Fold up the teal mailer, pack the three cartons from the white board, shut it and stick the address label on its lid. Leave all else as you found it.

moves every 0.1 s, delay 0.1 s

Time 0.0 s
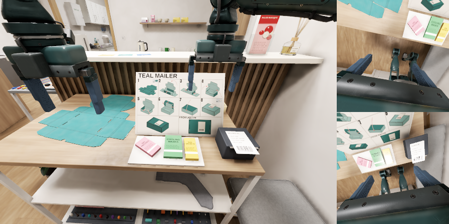C533 R532537335501600501600500491110e581495280 L447538307500600499600500492110e392489256 E504532

hold
R500498500 L500498500
R500493500e500493500 L500493500e500493500
R500490500e500489500 L500490500e500489500
R500492500e500491500 L500493500e500491500
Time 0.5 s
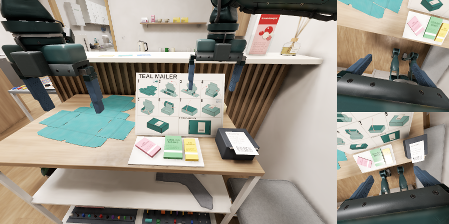C533 R532537335501600501600500491110e580496280 L447538307500600499600500492110e392490256 E504532

R500498500 Le500498500
L500500500
hold
hold
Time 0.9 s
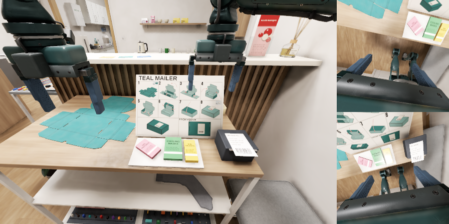C533 R532537336501600501600500491110e580495280 L447538307500600499600500492110e392489256 E504532

hold
B500501500
B500503500
B499506500
B499509500
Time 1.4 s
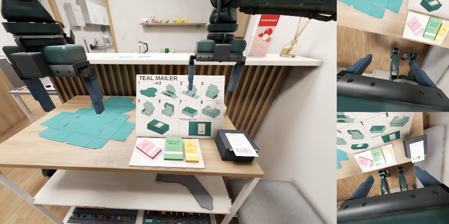C533 R532537336500600501600500491110e581495280 L447538307500600499600500492110e392489256 E504532

B499511501
B499514501
B499517501
B498520501
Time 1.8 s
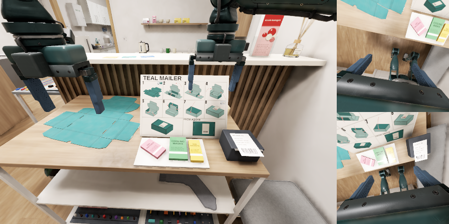C533 R532537335500600501600500491110e581495280 L447538307500600499600500492110e393489256 E504532

B498523501
B498525501
B498527501
B497529501
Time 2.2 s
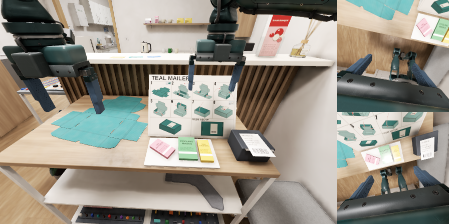C533 R532537335500600501600500491110e582495280 L447538307500600499600500492110e394489256 E504532

B497531501
B497533502
B497534502
B497536502
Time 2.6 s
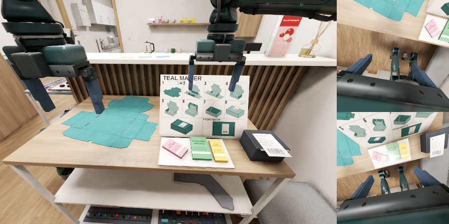C533 R532537335500600501600500491110e582495280 L447538307500600499600500492110e394489256 E504532

B497537501
B496538501
B496539502
B496540502
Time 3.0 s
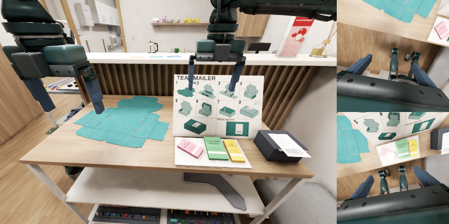C533 R532537336500600501600500491110e580495280 L447538307500600499600500492110e392489256 E504532

B497540502
B497541502
B496540502
B496540502
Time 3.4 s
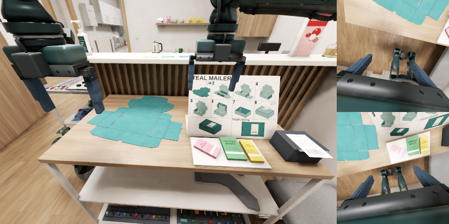C533 R532537335500600501600500491110e583495280 L447538307500600499600500492110e395489256 E504532

B496539502
B497539501
B497538501
B497537502
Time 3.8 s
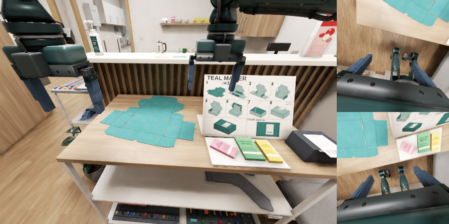C533 R532537335501600501600499491110e583495280 L447538307500600499600500492110e394489256 E504532

B496536502
B497535502
B497533501
B497531501
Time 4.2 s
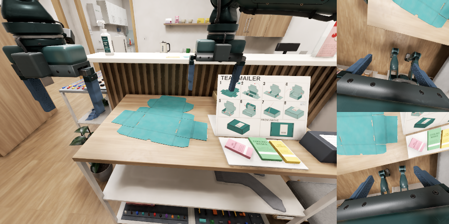C533 R532537336501600501600499491110e582495280 L447538307500600499600500492110e394489256 E504532

B497529501
B498527502
B498525501
B498522501
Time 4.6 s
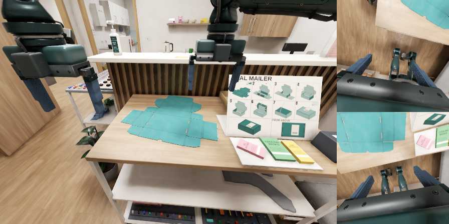C533 R532537335501600501600499491110e582495280 L447538307500600499600500492110e394489256 E504532

B498520501
B499517501
B499515500
B499512500
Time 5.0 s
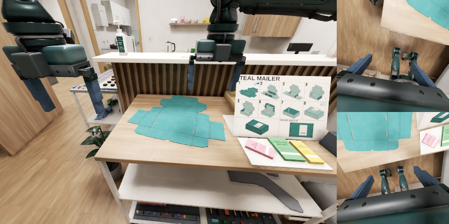C533 R532537335501600501600499491110e581495280 L447538307500600499600500492110e393489256 E504532

B499509501
B499506501
hold
hold
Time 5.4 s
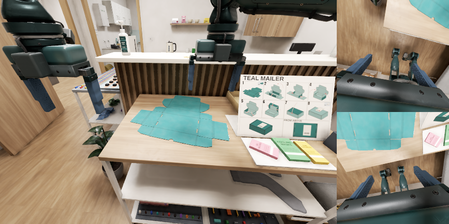C533 R532537335501600501600499491110e581495280 L447538307500600499600500492110e393489256 E504532

hold
hold
hold
E497502
E479511
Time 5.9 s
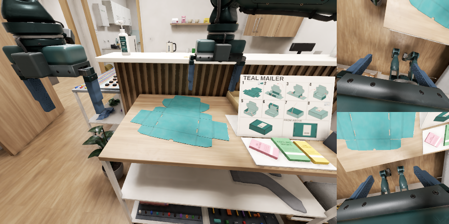C533 R532537336501600501600500491110e580495280 L447538307500600499600500492110e392489256 E504532

E451525
E425539
E417543
E433535
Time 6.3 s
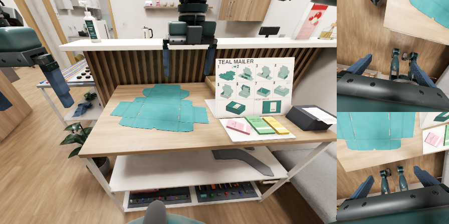C539 R509534341500600501599500512110e567492296 L431536295500600499599500512110e388486234 E493539

hold
hold
hold
hold
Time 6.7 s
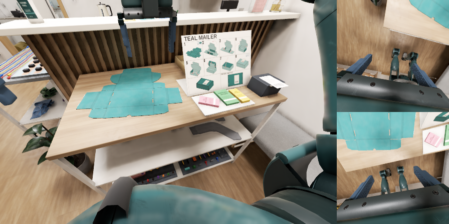C544 R488532341500600501595500530110e553490308 L419533283500600499595500530110e388484215 E482544

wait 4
R497501499499501502500
R492502497497503504500
R487503494496506507500
R481504492494508510500
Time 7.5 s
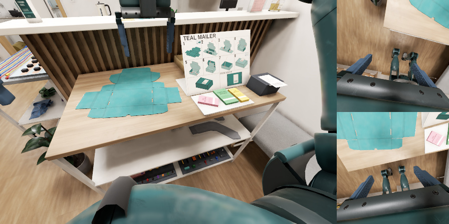C544 R486532341497600499596503528110e553491309 L419533283500600499595500530110e388484214 E482544

R476503490491511513500e503505504
R472501488487514516500e503506504
R468498486484517518500e504509506
R464494485481520519500e504511508
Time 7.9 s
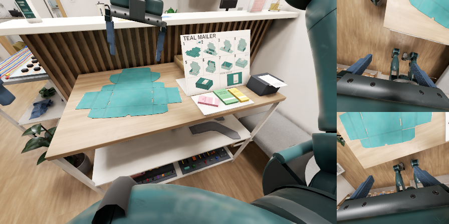C544 R476533337478597488597523511110e554493311 L419533283500600499595500530110e388484214 E482544

R461488486477523519500e504512509
R460482487471525520500e505513509
R460475491466528521500
R463468497460530520500
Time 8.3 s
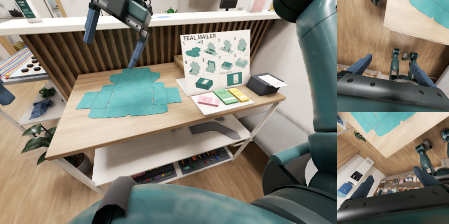C544 R459529331445579471583546469110e556498314 L419533283500600499595500530110e389484214 E482544

R466461504454531519500
R471457514449531517500
R478456526443531516500e508518508
R486458538438529516500e509518507
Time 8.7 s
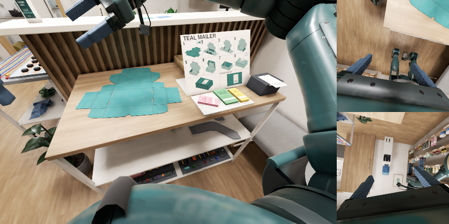C544 R445513332414536466544523413110e558506318 L419533283500600499595500530110e388484214 E482544

R495464550434528515500e509522508
R503475561430526515500e510523507
R510489567428524515500e510522506
R515505570428523514500
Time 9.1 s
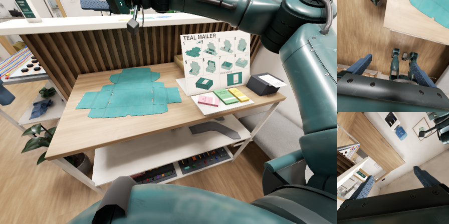C544 R442498352401492493510441420110e562514321 L419533283500600499595500530110e388484214 E482544

R516523566431522513500
R514538560433521512500
R512551550438521511500e498517504
R511558540444522509500e494514504
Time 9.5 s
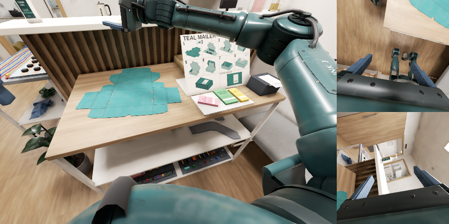C544 R448506379408489538515401506110e564521323 L419533283500600499595500530110e388484214 E482544

R512562531447524508500e492510503
R514563522452525507500e490508503
R516563514456526507500e492508502
R519561508459527507500e491507502
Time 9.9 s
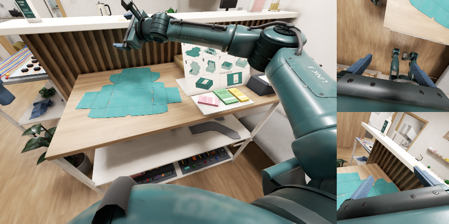C544 R453531393426519565540435565110e561526325 L419533283500600499595500530110e389484214 E482544

R520558502463527506500e491507502
R522555497467528504500e492506501
R523550492471527503500e493505501
R523546489475526502500e493506501
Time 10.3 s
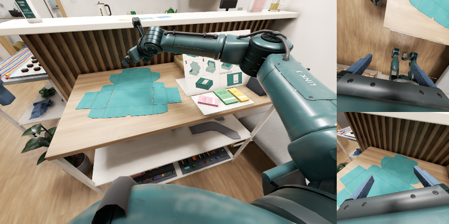C544 R462556395450551570572479566110e557529325 L419533283500600499595500530110e389484214 E482544

R522539489480525501500e493506501
R522534489483524500500
R521529489486521499500
R518524490489518498500
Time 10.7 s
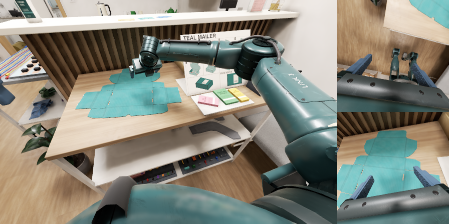C544 R472574390474572565593499538110e555532326 L419533283500600499595500530110e389484214 E482544

R516519491492515498500
R513515493494512498500
R510511495496509498500
R506506497498506499500
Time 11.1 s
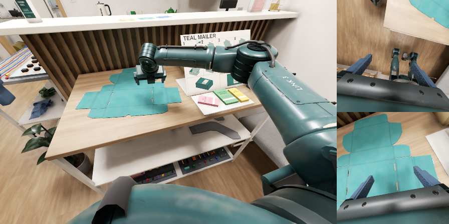C544 R479583387490580559599501516110e553534326 L419533283500600499595500530110e388484214 E482544

R503503498
hold
hold
hold
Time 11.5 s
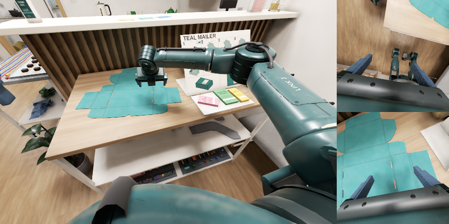C544 R480584386494581558599500510110e553535326 L419533283500600499595500530110e388484214 E482544

hold
L497499500501499499500
L492498501502497499500
L487498501504495498500
L482497501505493496500e493508485
L476497501507490495500e492510480
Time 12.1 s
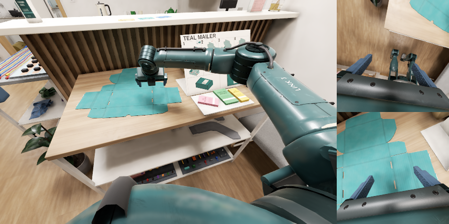C544 R480584386494581558599500510110e553535326 L416533283502600503594497534110e387486212 E482544

L472497501508489494500e490514478
L468498500509488493500e488520476
L464500499510486492500e486525475
R500499500 L463503499511486490500e485529475
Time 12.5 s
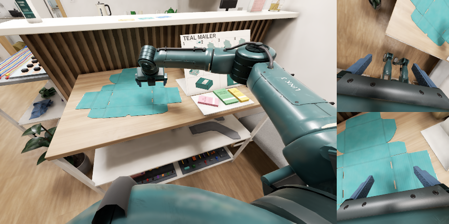C544 R480584386494581558599500510110e553535326 L404531283510598515587484547110e382492203 E482544

L462507500511486489500e485533476
L462513501511486487500e484539479
L464519503510487486500e484544484
L468524507510488485500e485547490
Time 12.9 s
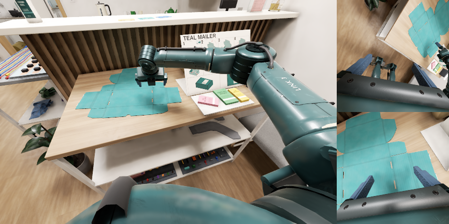C544 R480584386494581558599500511110e553535326 L388535283521592534570462560110e376507193 E482544

L474530513509489485500e486550496
L481534519508491485500
L491537526507494484500e488552513
L502538534507496485500e490553521
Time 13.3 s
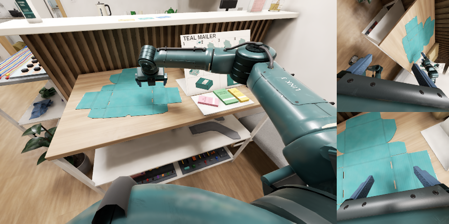C544 R480584386494581558599500511110e553535326 L377547289535579550549439563110e369528191 E482544

L510539540505499489500e493549528
L515539543503503495500e496541536
L520537544501506502500e498531542
L526535546500507507500e501525546
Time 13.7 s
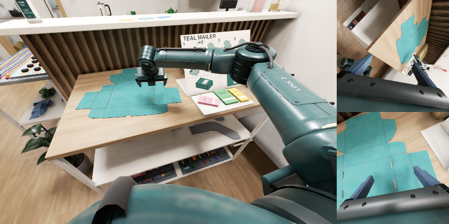C544 R480584386494581558599500510110e553535326 L380563305547569556537428558110e366549204 E482544

L531529547501509510500e503516549
L537523547502511512500e506509552
L539517546502511515500e508501552
L540511544502512518500e511494552
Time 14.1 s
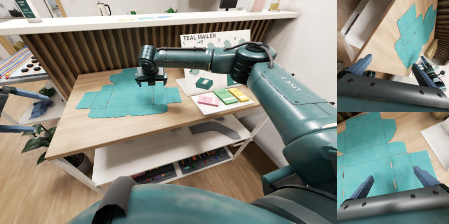C544 R480584386494581558599500510110e553535326 L394576325545574550553433551110e368557225 E482544

L538506540503512519500e513489548
L537502537504512520500e515485545
L533498534505511521500e516481541
L529495531506510521500e517479537
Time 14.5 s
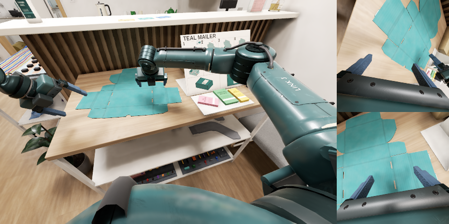C544 R480584386494581558599500510110e553535326 L411580342532583546578449537110e374553247 E482544

L525492527506509521500e517475532
L522490523506508520500e516476526
L519488521506507519500e516478523
L514489518505506516500e515480518
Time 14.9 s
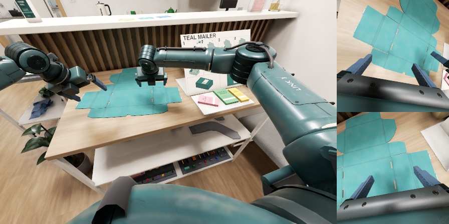C544 R480584386494581558599500510110e553534326 L422576354513586550594474521110e381542261 E482544

L511489515505506514500e514482516
L509490512504505512500e512484512
L507492509504503510500e509486508
L504494506503502507500
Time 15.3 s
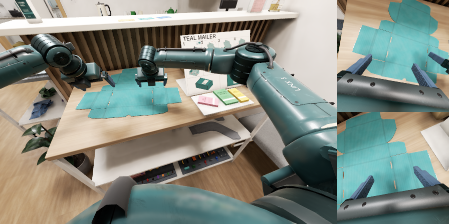C544 R480585386494581558599500510110e553535326 L428572361499583555599494512110e387535268 E482544

L502496503
L501499501500500501500
hold
L500500500
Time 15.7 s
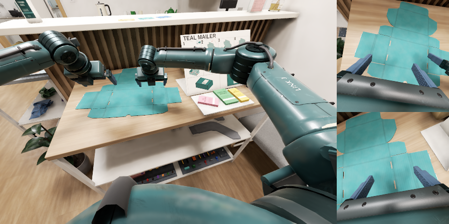C544 R480584386494581558599500510110e553535326 L429571363494581558599500510110e389532270 E482544

hold
R500502500 L499504502
R500508501 L499516510
R500515501 L499529518
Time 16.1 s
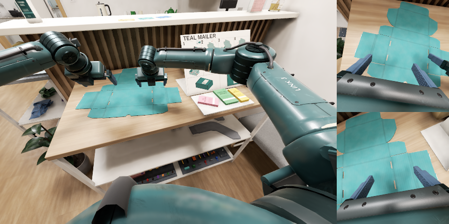C544 R480585386494581558599500510110e553535326 L429572364494581558599500510110e389533270 E482544

R500519501499501500500 L499535522
R500519501e497505500 L498537522
R500517502 L498535521
R500517501 L498535521
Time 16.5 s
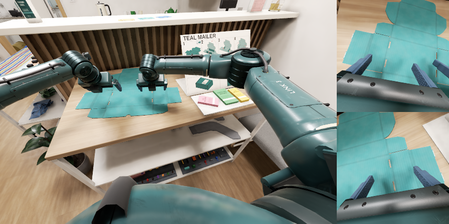C544 R480593386494582557600500510110e552538326 L428587373494582557599500510110e394540275 E482544

R501518501 L499535522501501500500
R500517501 L499533519e518516511
R500514501 L499523512e512510506
R500510500 L499512504e505505503
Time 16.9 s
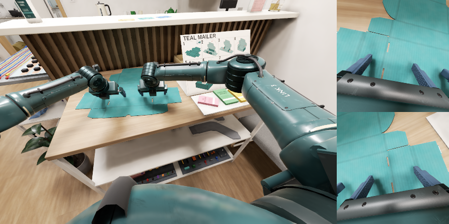C544 R480600387494582557600500510110e551541326 L427601381495582558600500510110e402548279 E482544

R500508500 L500508500
R500508500 L500509499
R500509500 L500510499
hold
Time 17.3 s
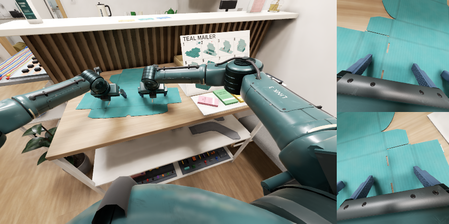C544 R480602388494581558600500510110e550543327 L427603382495580559600499510110e403549281 E482544

hold
R501508499 L500510497
R503508494499499500500 L503509490498498500500
R505507488498497500500 L506509480497496500500
R507507481498495499500 L509509471497495500500
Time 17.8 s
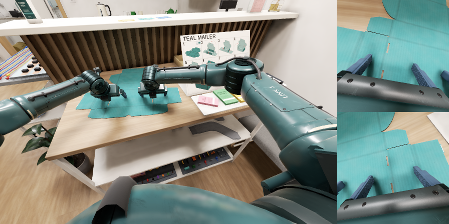C544 R480602387494580559599500510110e552543326 L428603381494580560599499511110e402549280 E482544

R508507479498495500500 L510508467497495500500
R509507476498494500500 L511508464497494500500
R510507475498493500500 L512508462497494500500
R510508474498493500500 L513508461497493500500
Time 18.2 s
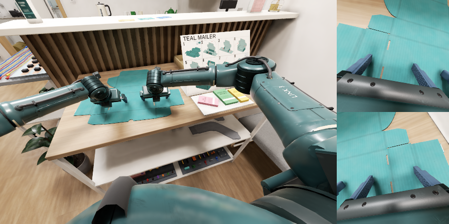C544 R483602379489581558598500518110e559542326 L431602369489580559598499519110e395549275 E482544

R510508475498494499500 L513508461497493499500
R509508476498494499500 L512508463497494499500
R508508477498494500500 L511508466497494499500
R507507479498495499500 L509507470496495499500
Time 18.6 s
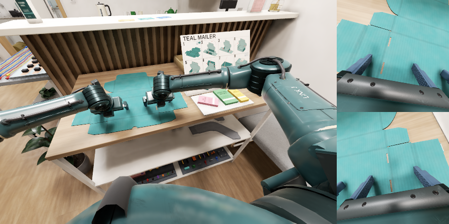C544 R487602369484580557596500528110e568542325 L436602354483580558596500528110e391550271 E482544

R506507483497496499500 L508506476496496499500
R504507489 L505506485
L502506493498499499500
hold
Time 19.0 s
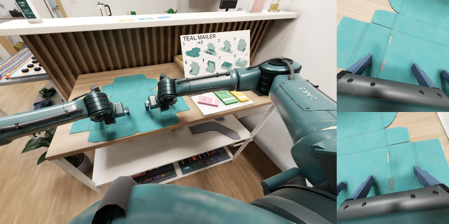C544 R489602363480580556594500533110e572542324 L439602345480580556594500534110e390550270 E482544

hold
R501497505496501499500 L490496505495501499500
R501488513493502498500 L478488513492502498500
R500487524490504497500 L466489523490504497500
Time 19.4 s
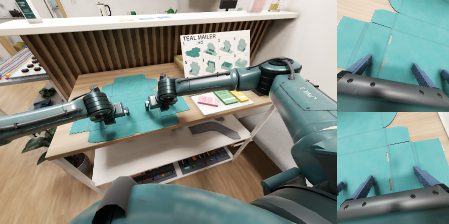C544 R489602363481582554594500533110e572542324 L437602345481582554594500533110e389550269 E482544

R500495528489505496500 L463497525489505496500
R500504520492503497500 L475504517493503497500
R500507507 L491506507
R501507500 L500507500
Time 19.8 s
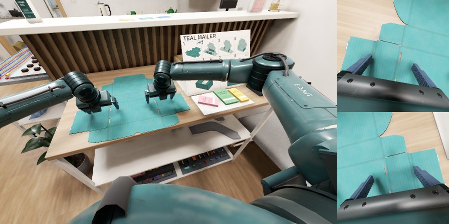C544 R489599373488589543596500528110e566540325 L425600354488589543596500528110e388547268 E482544

R501508500 L501509499
R500509500 L500510500e501501501
R500508500 L500508500
R500507500 L500509500
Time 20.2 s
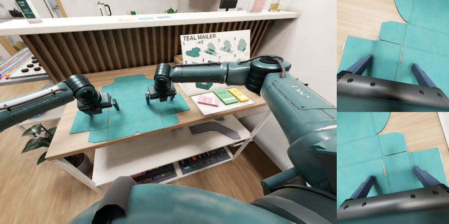C544 R489602373488589543596500528110e566542325 L424603354488589544596500528110e388548269 E482544

hold
hold
R501507496499500500500 L501508496
R503507488 L504508488
R507507479 L508508477498499500500
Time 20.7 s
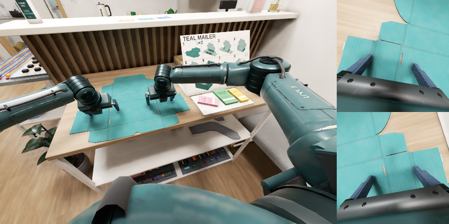C544 R489602373487589545596500528110e566542325 L424603354487588545596500528110e388548269 E482544

R509507472498499500500 L510508469
R510506469 L511507466
R510506468498499499500 L511507465497499500500
R510507467 L511507464
